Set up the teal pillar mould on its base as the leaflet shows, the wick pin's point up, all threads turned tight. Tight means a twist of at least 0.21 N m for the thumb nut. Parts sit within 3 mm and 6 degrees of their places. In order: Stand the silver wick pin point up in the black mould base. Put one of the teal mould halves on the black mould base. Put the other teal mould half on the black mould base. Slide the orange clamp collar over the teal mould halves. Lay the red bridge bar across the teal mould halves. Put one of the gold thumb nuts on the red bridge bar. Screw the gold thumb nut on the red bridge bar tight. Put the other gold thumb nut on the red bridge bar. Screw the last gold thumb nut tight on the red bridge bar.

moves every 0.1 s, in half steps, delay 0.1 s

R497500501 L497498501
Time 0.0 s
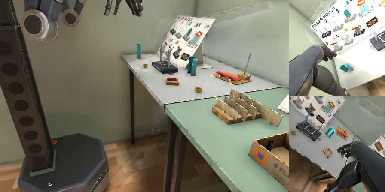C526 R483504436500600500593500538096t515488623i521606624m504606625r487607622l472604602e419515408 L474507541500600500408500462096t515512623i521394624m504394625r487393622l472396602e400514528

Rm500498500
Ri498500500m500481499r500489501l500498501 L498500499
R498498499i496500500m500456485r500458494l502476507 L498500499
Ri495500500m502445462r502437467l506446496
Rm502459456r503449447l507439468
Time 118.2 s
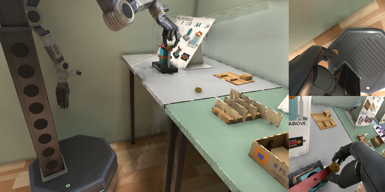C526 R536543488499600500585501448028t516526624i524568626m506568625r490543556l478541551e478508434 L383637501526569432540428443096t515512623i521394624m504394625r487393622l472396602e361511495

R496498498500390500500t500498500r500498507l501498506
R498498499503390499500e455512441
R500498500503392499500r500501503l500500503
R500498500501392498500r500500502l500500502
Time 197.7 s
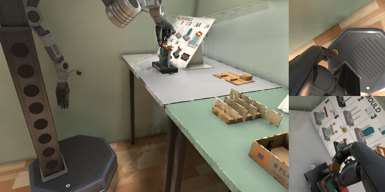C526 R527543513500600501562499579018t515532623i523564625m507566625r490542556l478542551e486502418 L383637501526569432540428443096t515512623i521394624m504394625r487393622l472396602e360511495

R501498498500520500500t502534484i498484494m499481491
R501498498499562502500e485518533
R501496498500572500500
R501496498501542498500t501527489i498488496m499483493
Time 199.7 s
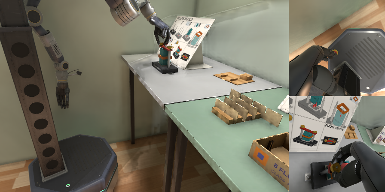C526 R527544514501600501596500471016t509532623i525561624m506565625r490543555l478542550e484503444 L383637501526568432540428443096t515512623i521394624m504394625r487393622l472396602e360511495

Rt502509498i499496499m500495498
R499496493499498502500t499499500i500501500m500501500
R499496493499492502500t499498500i500502500m500502500
R498496495500480500500t499498499i500503500m500503500
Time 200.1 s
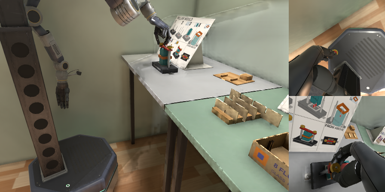C526 R527543513500600500596500472019t510530624i525562624m506566626r490543555l478542550e484503444 L383637501526568432540428443096t515512623i521394624m504394625r487393622l472396602e360511495

R497500496500448500500t500497499i500503500m500504500e499508451
R497500496499416502500t503492500i499508500m500505500r500498504l501498502
R497500496499400502500t505492501m500503500r500499503l501498505e489512415
R496500500500396500500t505495501i499504501r500498507
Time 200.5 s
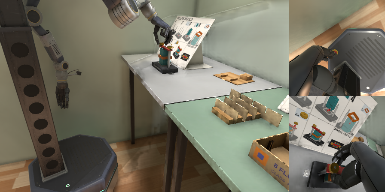C526 R528543512500600500600500508029t510526623i525568625m506571626r490542556l478541551e484504434 L383637501526569432540428443096t515512623i521394624m504394625r487393622l472396602e360511495

R496500500500396500500t503499501r500499504l500499506e509488429
R496500500502398501500m501500500
R498498499502404501500r500500502l500500504
R499498497502408501500r500500502
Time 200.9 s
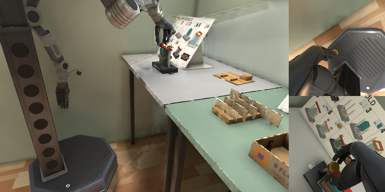C526 R527543512500600499565501576036t515521624i524572626m506572626r490540562l478539557e486502419 L383637501526569432540428443096t515512623i521394624m504394625r487393622l472396602e360511495

R499500497502410501500r500500502
R498498499502412501500r500500502
R497496501502428501500r500500502
R498496504504462502500e521480516
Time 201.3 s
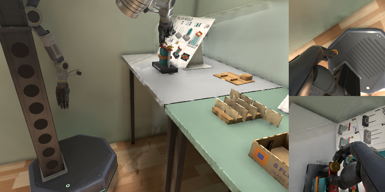C526 R528544512500600499503501600036t515521625i524572626m507572626r490540565l478539560e496493417 L383637501526569432540428443096t515512623i521394624m504394625r487393622l472396602e360511495

hold
hold
hold
R498498499500498500500t500508500i500492500m500492500
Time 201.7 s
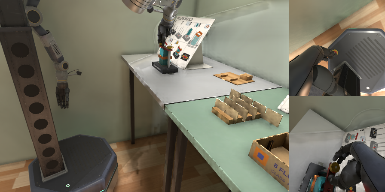C526 R528543512500600500486500599036t515521625i524572626m507572626r490540566l478539560e498490419 L383637501526569432540428443096t515512623i521394624m504394625r487393622l472396602e360511495

R497498501t501504499i500498499m500498499
Rt501516496i499492498m499492497r500500498l501500498
Rt500504500i500495500m500499500r500500501l501500500
R496498498500502500500t500498501i500497501m500501501r500500501
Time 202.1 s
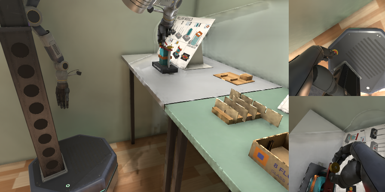C526 R528543512500600500485500599024t515528623i524567625m506567624r490540566l478539559e498490419 L383637501526569432540428443096t515512623i521394624m504394625r487393622l472396602e360511495

R498498499500508500500t500505499i499499500m500497500r500500501
R498500499498538499500t502521493i498492497m499490496r500500497l500500498
R496500498498570499500t502524491i498490496m499488495
R498498499503562499500r500500497l501500497
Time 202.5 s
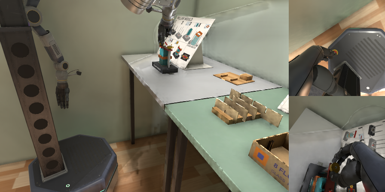C526 R527543512500600499498501600020t515531623i523564625m506566625r490540566l479539559e497491417 L383637501526569432540428443096t515512623i521394624m504394625r487393622l472396602e360511495

R500496500503530499500t506525491i498487496m500484494r500500497l501500497
Rt509528488i498486495m500482492r500500497
Rt510532486i497484494m499480491r500500497l500500498
Rt511534484m499480491r500500497l500500498
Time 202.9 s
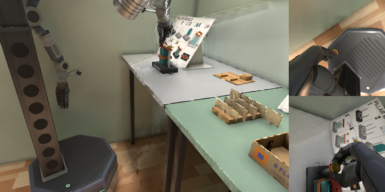C526 R527543513500600500526500597018t510532623i524562624m506566625r490540561l479540555e493495415 L382637501526569432540428443096t515512623i521394624m504394625r487393622l472396602e360511495

R500498500500518500500l500500498
R500498500500548500500r500501497l500501498
R502496501500548500500
Rt513533484l500501498e496506505
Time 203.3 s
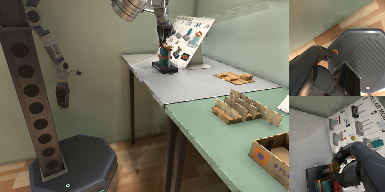C526 R527543513499600500541500591017t510532623i524562624m506566625r490540558l479540553e490497415 L383637501526569432540428443096t515512623i521394624m504394625r487393622l472396602e360511495

hold
Rt515534484r499501499l500501499
hold
R503496499501516498500
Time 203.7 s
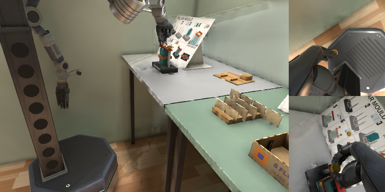C526 R527543513499600500550500587017t509532623i524561624m506566625r490541557l478541551e490498416 L383637501526569432540428443096t515512623i521394624m504394625r487393622l472396602e360511495

R503496499500536500500t516535483i497485494r500502499
R503496499500536500500
hold
hold
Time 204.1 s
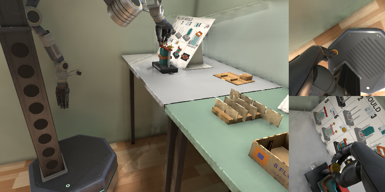C526 R527543513499600501564500577017t510532623i525561624m507566625r490543556l478542551e487501418 L383637501526569432540428443096t515512623i521394624m504394625r487393622l472396602e360511495

R503496499498506499500t517535483
R503496499498524499500
R503496499501538498500t518535483m498480491
R503496499501530498500
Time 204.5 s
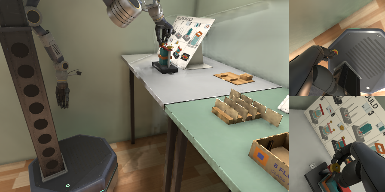C526 R527543513499600500571500571016t510532623i525561624m507566625r490543556l478542551e486502420 L383637501526569432540428443096t515512623i521394624m504394625r487393622l472396602e360511495

Rt519535482i495485494m499480491
R504496497
hold
Rt515528488i497488495m501486494
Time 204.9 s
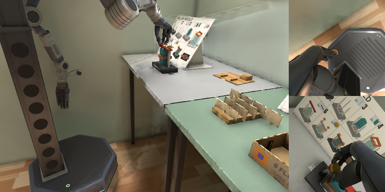C526 R527543513500600501578500562017t511532623i524561624m504565625r490543556l478542551e484504421 L383637501526569432540428443096t515512623i521394624m504394625r487393622l472396602e360511495

Rt505510497i499496498m500495498
Rt499499500i500501500m500501500
Rt499498500i500502500m500502500
Rt500497500i500503500m500503500
Rt501497500i500503500m499504500
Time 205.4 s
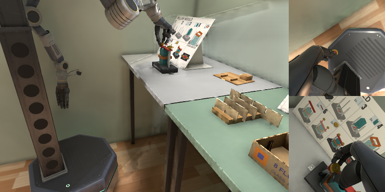C526 R527543513500600501579499561021t510529624i525564625m504566625r490543556l478542551e484504421 L383637501526569432540428443096t515512623i521394624m504394625r487393622l472396602e360511495

Rt503491500i500509500m501507500r500498504l500498504
Rt504492501i499508501m502504501r500499504l500499503
Rt503495501r500498507l501498506
Rm501500500r500500504
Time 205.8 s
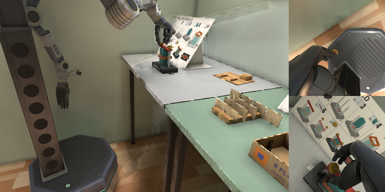C526 R528543513500600500579500561036t512521624i525572625m505573625r490542559l478540554e484504421 L383637501526569432540428443096t515512623i521394624m504394625r487393622l472396602e360511495

Rt501500500r500500503l500500503
Rr500500502l500500502
Rt501500500r500500502l500500502
hold
R498496499r500499501e507494499
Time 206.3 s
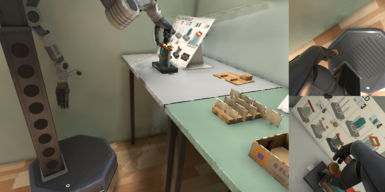C526 R527543513500600500579500561038t514520624i524573625m506573625r490541564l478539559e484504421 L383637501526569432540428443096t515512623i521394624m504394625r487393622l472396602e360511495

R496476498m501501500r500499501e512490497
R492454494e512488497
R477442478r500500501
R463436465
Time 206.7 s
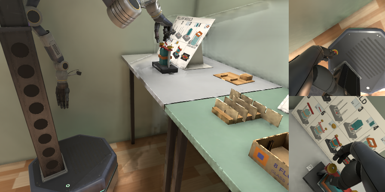C526 R527538512500600500579499561038t515520624i524573625m506573625r490540565l478539559e486502421 L383637501526569432540428443096t515512623i521394624m504394625r487393622l472396602e360511495

R455436459
R456438457
R463450465e500498482
R472466476
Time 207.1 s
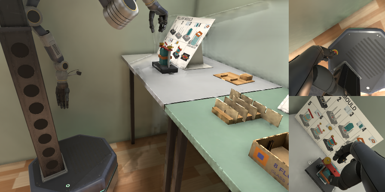C526 R518524504501600501579499561038t515520624i524573625m507574625r490540566l478539559e483503416 L383637501526569432540428443096t515512623i521394624m504394625r487393622l472396602e361511495

R484482486
hold
R498498499
hold
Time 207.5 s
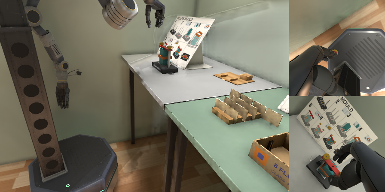C526 R515519501500600501579499561038t515520624i524573625m507574625r490540566l478539559e484503414 L383637501526569432540428443096t515512623i521394624m504394625r487393622l472396602e360511495

hold
hold
hold
hold
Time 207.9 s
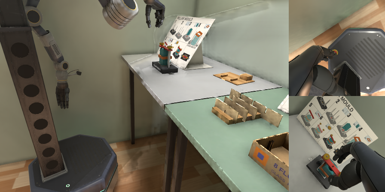C526 R515519501500600500579500561038t515520624i524573625m507574625r490540566l478539559e484502414 L383637501526569432540428443096t515512623i521394624m504394625r487393622l472396602e360511495

hold
hold
hold
hold
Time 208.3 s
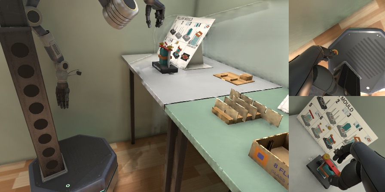C526 R515519501500600500579500561038t515520624i524573625m507574625r490540566l478539559e484502414 L383637501526569432540428443096t515512623i521394624m504394625r487393622l472396602e360511495

done
